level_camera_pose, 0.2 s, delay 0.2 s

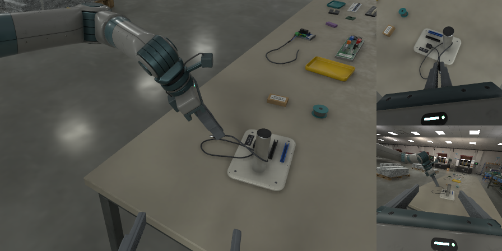R -2 430 313, 20 7 98, 98 2 -21, 128. L 74 554 704, 54 84 7, 14 0 -99, 8. Camera 1465, 0 60 80, 100 0 0
R499607328520507598598502479128 L518639426554584507514500401008

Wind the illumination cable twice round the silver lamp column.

R500607328 L539639447556582514525500403000
